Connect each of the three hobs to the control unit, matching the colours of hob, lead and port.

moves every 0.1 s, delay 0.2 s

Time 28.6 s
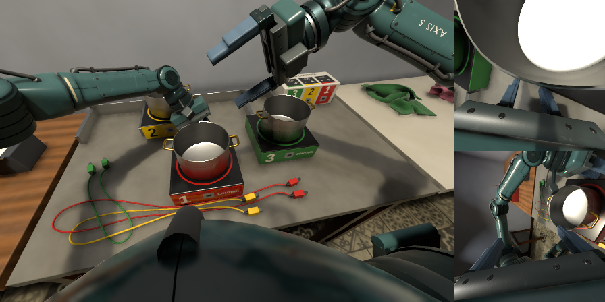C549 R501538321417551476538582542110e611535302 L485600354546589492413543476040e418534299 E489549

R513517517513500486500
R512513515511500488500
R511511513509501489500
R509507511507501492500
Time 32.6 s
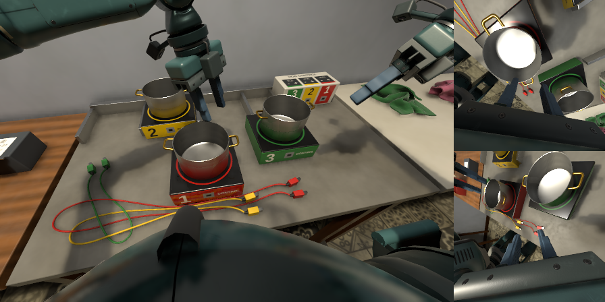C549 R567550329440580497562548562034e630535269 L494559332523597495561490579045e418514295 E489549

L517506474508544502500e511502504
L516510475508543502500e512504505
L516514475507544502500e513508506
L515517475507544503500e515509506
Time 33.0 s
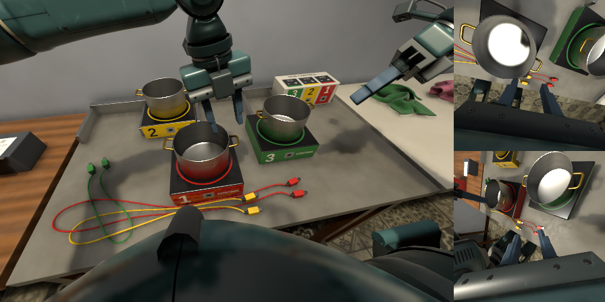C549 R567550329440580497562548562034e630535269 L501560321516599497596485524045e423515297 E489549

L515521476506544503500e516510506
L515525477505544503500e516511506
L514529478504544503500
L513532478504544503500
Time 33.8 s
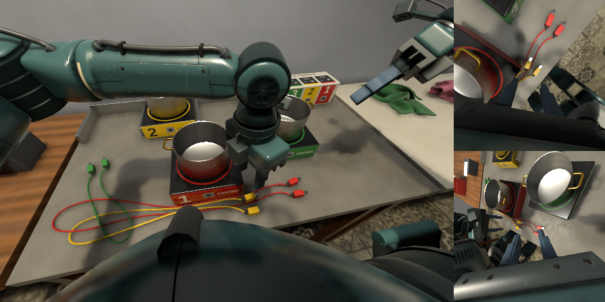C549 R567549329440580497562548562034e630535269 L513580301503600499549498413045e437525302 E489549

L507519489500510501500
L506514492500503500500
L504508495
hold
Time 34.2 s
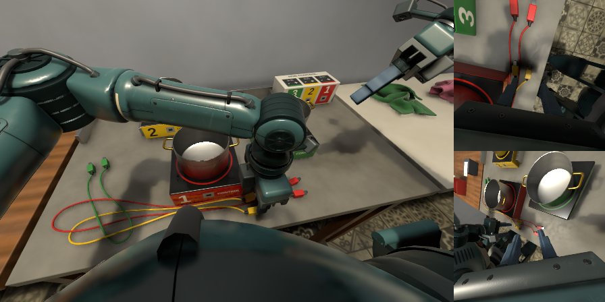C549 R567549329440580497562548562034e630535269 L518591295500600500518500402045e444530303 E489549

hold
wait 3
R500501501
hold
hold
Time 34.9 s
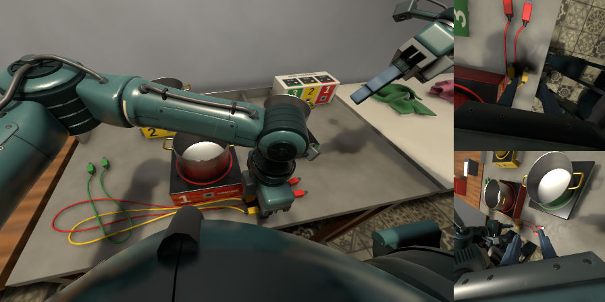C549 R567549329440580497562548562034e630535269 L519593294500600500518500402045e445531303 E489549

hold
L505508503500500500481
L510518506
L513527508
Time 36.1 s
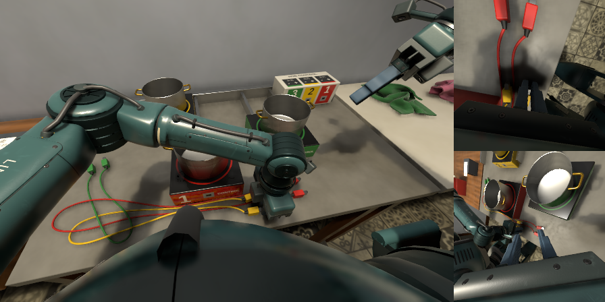C549 R567550329440580497562548562034e630535269 L524609297500600500518500402007e451540303 E489549

L499481500500498500500e498488501
L496477498499491502500e498485500
L491478495498482504500e497485500
L486484492497471506500
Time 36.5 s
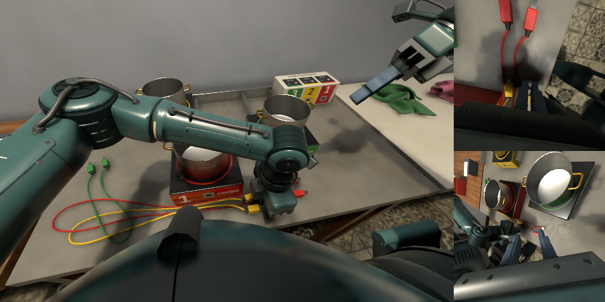C549 R567550329440580497562548562034e630536269 L524604297500600500521500402007e451538303 E489549

L484489491496463507500
L483494491497460508500
L483496491498459510500e494494500
L484497491498458512500e496493500
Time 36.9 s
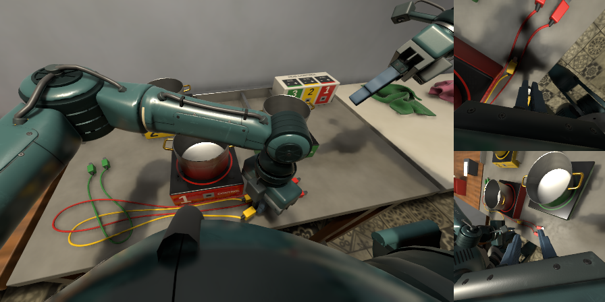C549 R567550329440580497562548562034e630535269 L518598294493600493562499421007e448534303 E489549

L485497493498458512500e498491499
L484498494500458513500
R498500500 L484499494501458513500
R489498501500499500500 L484498493502459514500
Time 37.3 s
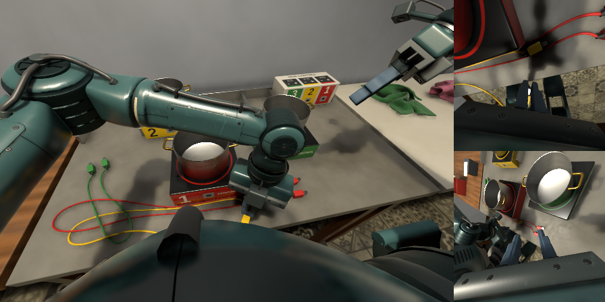C549 R567549329440580497562548562034e630535269 L511596290484597484595511472007e447530303 E489549

R477498503e496495513 L482499493502459515500
R462498506501499499500e491493523 L480499494503460516500
R450497507502499499500 L476498494503462516500
R443497508502498499500 L467496492503468514500
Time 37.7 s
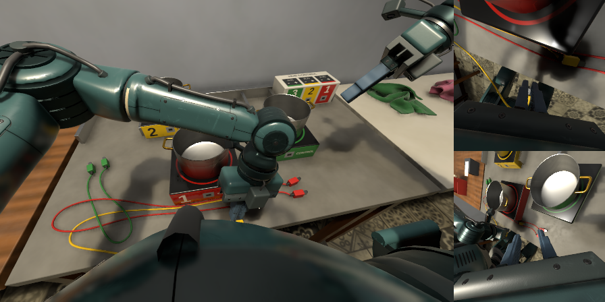C549 R561549330440580497561548563034e629536272 L504596287477594475590530530007e444528302 E489549

R441497508502498499500 L457494491503476512500e467485495
R440497508503498498500 L451493492502485507500e458483491
R440497508503498498500 L448492494501493503500
R439498508503498499500e463487541 L446492498502498500500
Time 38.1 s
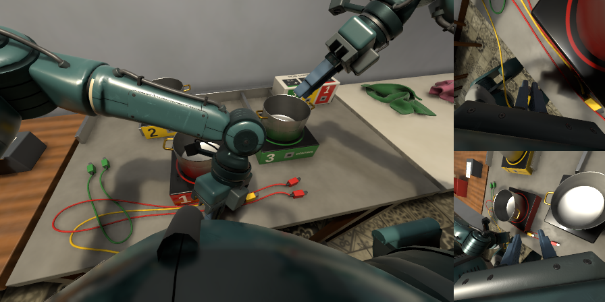C549 R537548334442582497560545566034e622533288 L489594284472591469563542565007e435523301 E489549

R440499508503498499500 L447493504505500498500
R441499508503498498500 L449497511510500494500
R441500508503498498500 L452501519516499490500
R441500508503497498500 L458507527521499486500e437502451
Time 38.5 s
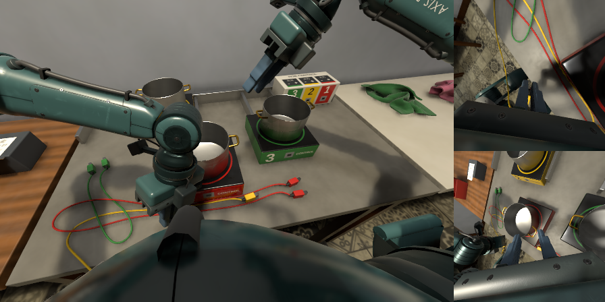C549 R511547337445583499559540570034e607528305 L466591284475593473561537570007e412518294 E489549

R441500508503497499500 L464510534525498484500e442508445
R440500508503498499500 L472508540526498483500
R440501509503498498500 L478502543527498482500
R441500509503497498500 L483496545527498481500
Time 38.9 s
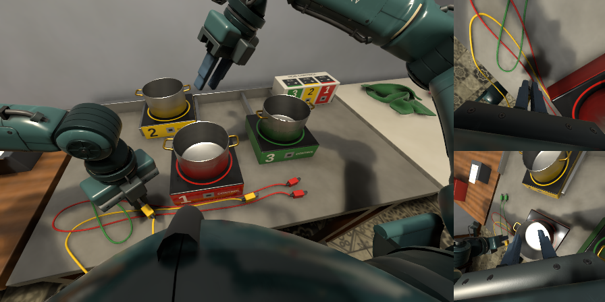C549 R486547341447585500557535574034e586524318 L449594296496600504563500578007e386519274 E489549

R441500508503497498500 L485491545527498481500
R441502509503498498500 L485489546527498480500
R441505509503498499500 L483489547526498479500
R445514509503498499500 L481489547525499479500
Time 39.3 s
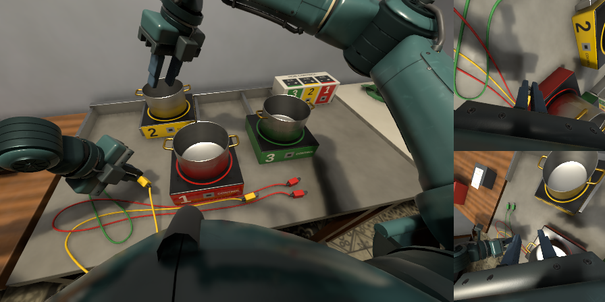C549 R460548344450587501556531577034e560520323 L441592315521588542555454570007e371529252 E489549

R451525508502498499500 L479489547525499480500
R468540506502498499500 L478489544523499481500e498509492
R484551504502498499500e489513498 L479491543521499482500e501500506
R493550503e496522502 L481494540518499485500e505490519
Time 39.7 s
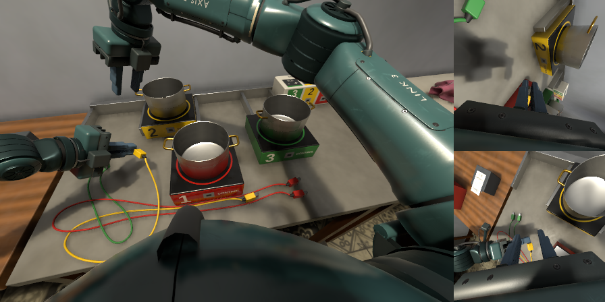C549 R438555347452588502554527580034e535522321 L433588334543558569536419547007e367537238 E489549

R493542501501499500500e495525501 L482498535514500488500e506488527
R493529501e493519500 L484500528510499491500
R494517501 L490502519507500494500
R497508500 L494501510504500497500
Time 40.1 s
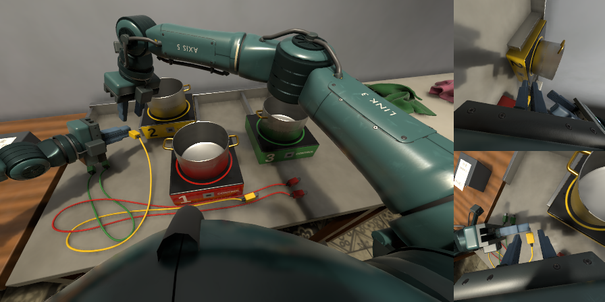C549 R433575348453588503552525582034e530530320 L425586349552531580518405525007e368534245 E489549

R499503500
L500500501
hold
hold
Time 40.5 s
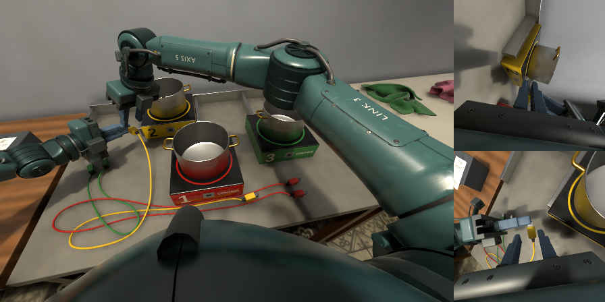C549 R432578348453588503552525582034e528533320 L423586353553525581514403521007e369535249 E489549

R499510500
R497521500500501500500
R495524500
R494519500500500500466
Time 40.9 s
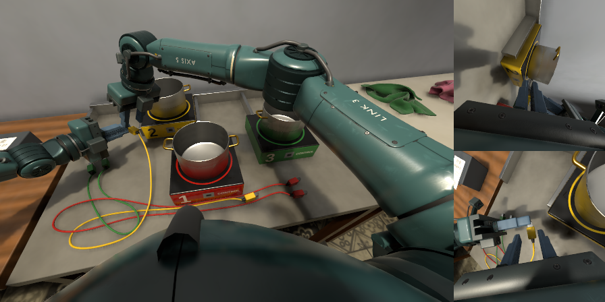C549 R432581348453588503552525581034e528534320 L423586353553525581514403521007e369535249 E489549

R496511500
hold
hold
hold
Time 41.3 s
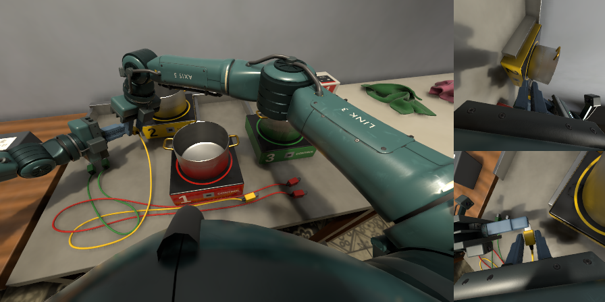C549 R430587348453588503553525581019e525538319 L423586353553525581514403521007e370535249 E489549

hold
L500500500500500500519
hold
hold
hold
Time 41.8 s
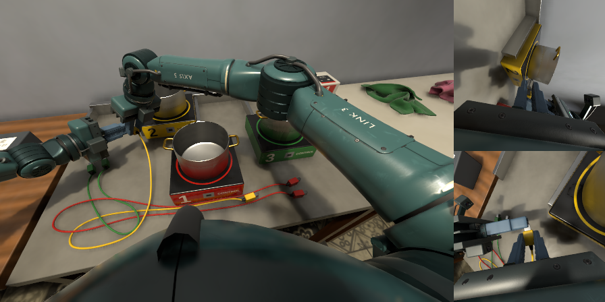C549 R430587348453588503553525581018e525538319 L423586353553525581514403521015e370535249 E489549

L499500499
L496498494e497504491
R501500500500501500500 L493496488e495506483
R507498498501502499500 L488495482e494502476
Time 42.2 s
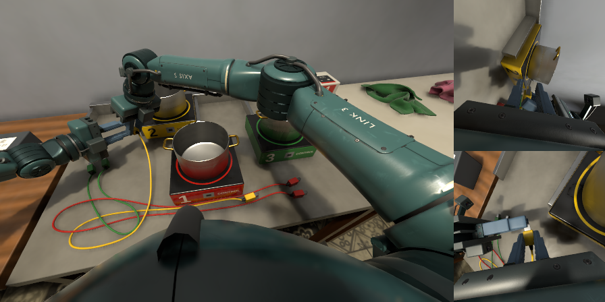C549 R430587348453588503553525581018e525538319 L423586353553525581514403521026e369535249 E489549

R514496498501505498500 L487494480
R520497502501513495500 L489494483
R523502507502521492500 L493496488
R524507510504528490500 L495498494
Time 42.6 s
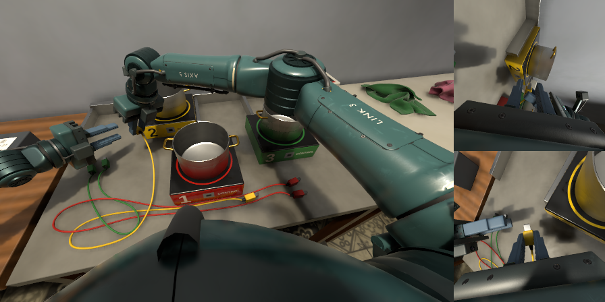C549 R434586348455589507558523578018e529536321 L418584345553525581514403521026e367536240 E489549

R523511510505532490500
R523515511507532491500 L500500500
R523520511508531492500
R518524509506523495500
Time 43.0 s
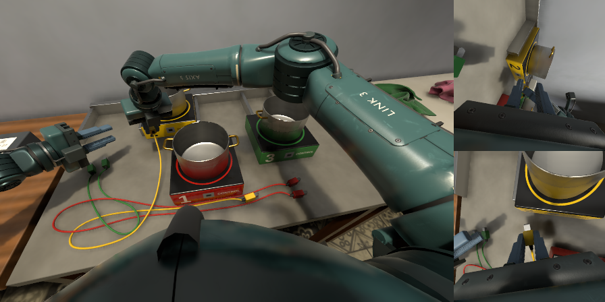C549 R444590352475593527587510548018e531530321 L416583343553525581514403521026e367534236 E489549

R511526507504514497500
R506525506502507499500
R501520504
R499512502500500500500
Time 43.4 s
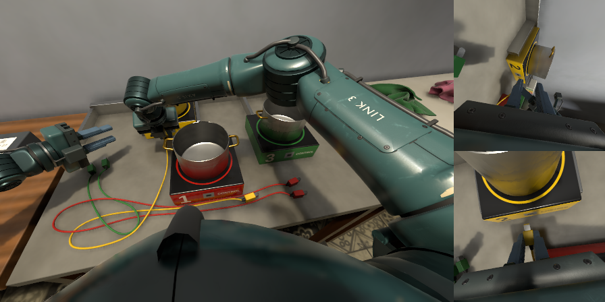C549 R451600356491591540598500522018e527531320 L416583343553525581514403521026e367534236 E489549

hold
hold
hold
R503499504500501500500
R505498507500502500500
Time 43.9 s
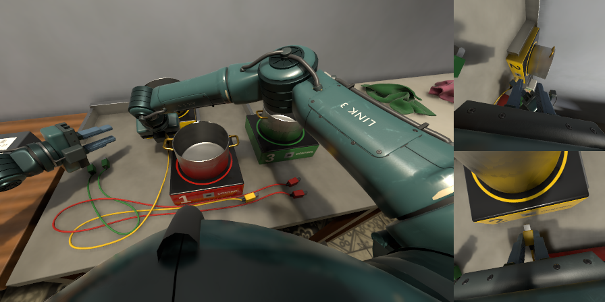C549 R450604357491591540598500521018e526534319 L416583343553525581514403521026e367534236 E489549

R504498509
R501499508
R500500507
R499500505
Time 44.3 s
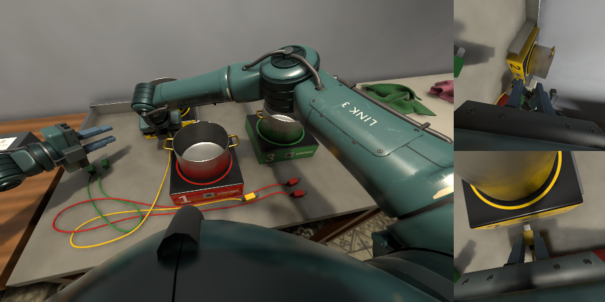C549 R452604360492591540598500519018e526534320 L416583343553525581514403521026e367534236 E489549

R499500505
R498500505
R499500504
R500499503
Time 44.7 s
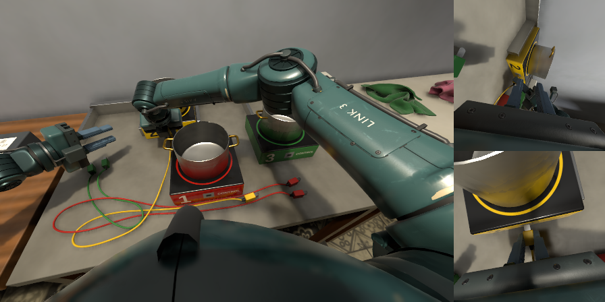C549 R452604362492591540598500519018e526535319 L416583343553525581514403521026e367534236 E489549

hold
hold
R500499505
R499499508
R498499511
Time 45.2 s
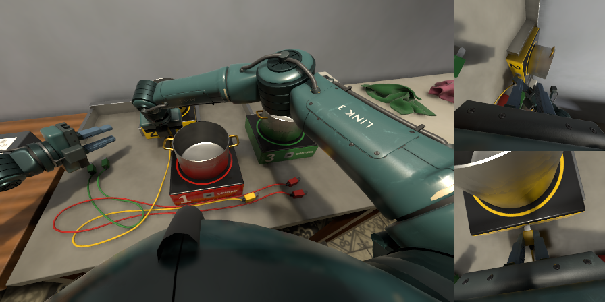C549 R451604362492592539598500519018e525535319 L416583343553525581514403521026e367534236 E489549

R498499512
R498499513
R498500515
R498500515
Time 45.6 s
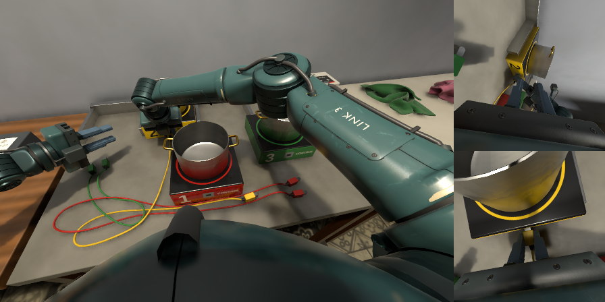C548 R451604364493592538598500519018e523536319 L416583343553525581514403521026e366535237 E489549

hold
hold
R499499507
R500499503
R500499502
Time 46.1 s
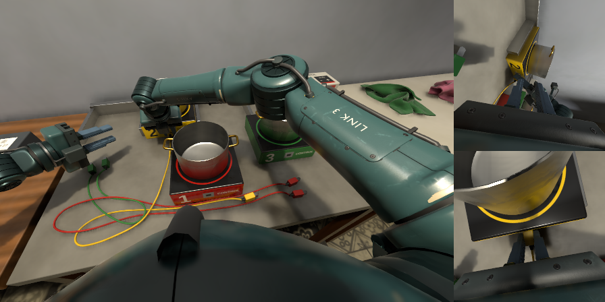C548 R450604365493592538598500519018e523537319 L416583343553525581514403521026e366535236 E489549

R500499500
hold
hold
hold
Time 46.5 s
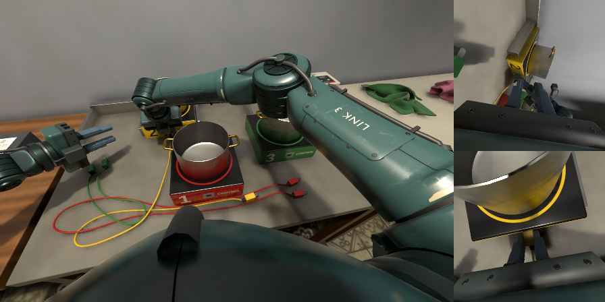C549 R451604364492592540598500519018e524536319 L416583343553525581514403521026e367534236 E489549

hold
R500499501500501500516 L500490500e499501494
L500477500e499497490
L500463500e500488489
R500499500 L499453500e501480489
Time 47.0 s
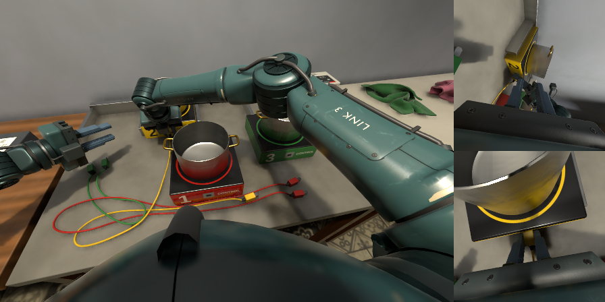C549 R451603365492591540598500519025e524536319 L416580343553525581514403521026e366534235 E489549

R501491496 L500452500e501478488
R502479492 L500456500e502481492
R502465488 L500466500e501488492
R502454486 L499478500e501495496
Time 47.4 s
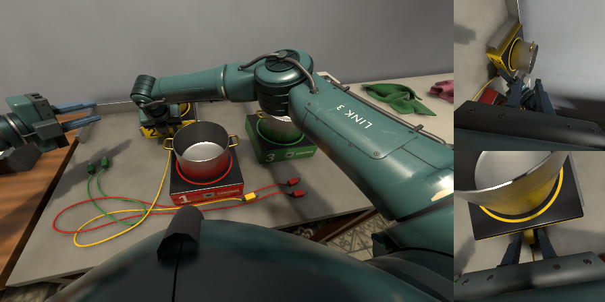C549 R451601364492591540598500519034e524535319 L416561343553524581514403520026e367528230 E489549

R502444488 L499489500e500498497
R502442492 L500496500e500499499
R501448496
R500457498
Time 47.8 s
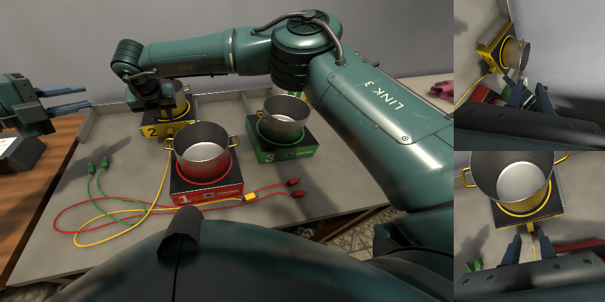C549 R452580359492591540598500519034e528523319 L416553343553524581513403520026e367524228 E489549

R500468499
R500478500
R500489501
hold
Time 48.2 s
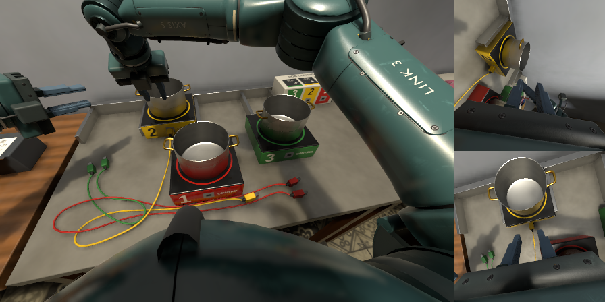C549 R452563358492591540598500519034e529514317 L416553343553524581513403520026e367524228 E489549

hold
hold
B499498500
B499493500
B498488500
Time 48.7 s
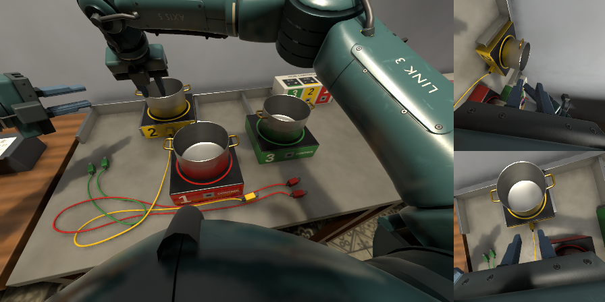C549 R452561358492591540598500519034e528513316 L416553343553524581513403520026e367524228 E489549

B498483500
B497479500
B496475500
B496472501
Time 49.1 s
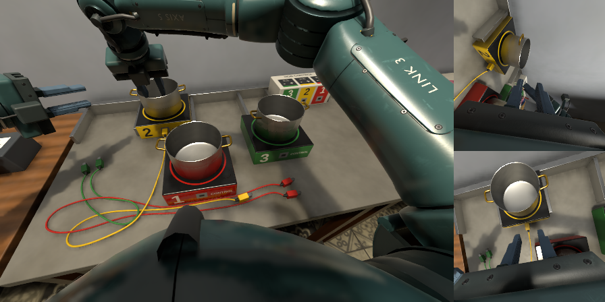C549 R452561358493591540598500519034e527513316 L416553343553524581513403520026e366524228 E489549

B496469501
B495466500
B495464500
B495463501
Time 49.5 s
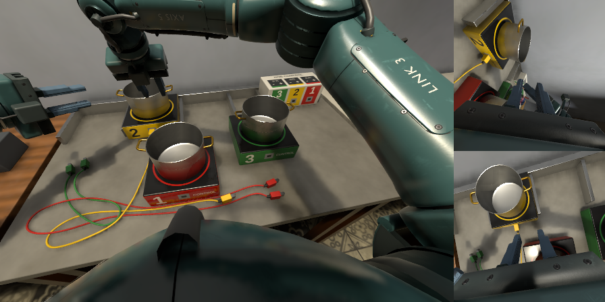C549 R452561358493591540598500519034e527513316 L416553343553524581513403520026e365524228 E489549

B495462501
B495462500
B495463500
B495464501
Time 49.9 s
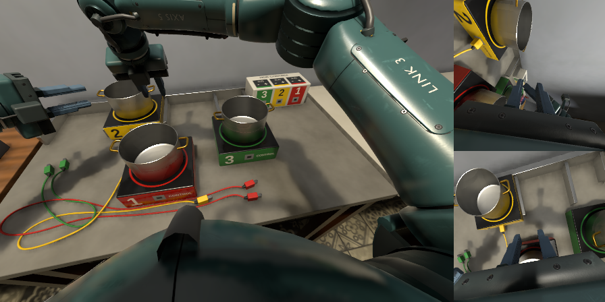C549 R452561358492591540598500519034e526513316 L416553343553524581513403520026e365524228 E489549

B495466501
B495468500
B496471500
B496475500
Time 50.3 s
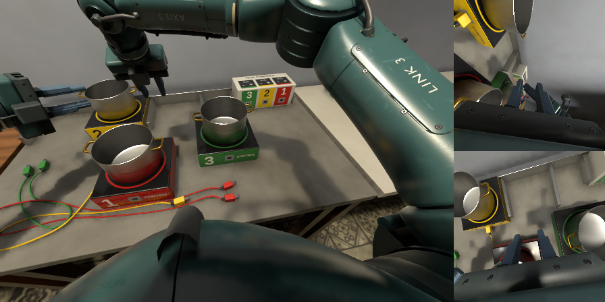C549 R452561358492591540598500519034e527513316 L416553343553524581513403520026e365524228 E489549

B497479500
B498483500
B499487501
B499493500
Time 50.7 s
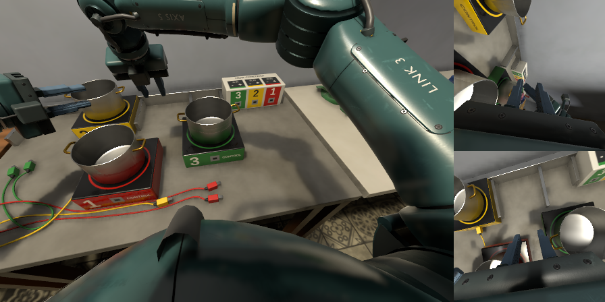C549 R452561358492591540598500519034e527513316 L416553343553524581513403520026e366524228 E489549

hold
hold
hold
hold
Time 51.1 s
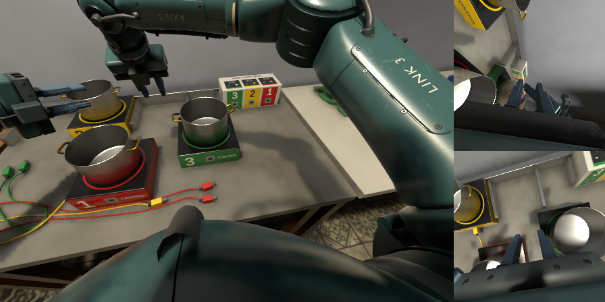C549 R452561358492591540598500519034e529513316 L416553343553524581513403520026e367524228 E489549

R502500499 L500498500500500501519
R508501496499499502500 L500490500500501504500
R517502492498497503500 L502480499500502508500
R527503487498495505500 L506470498500504514500
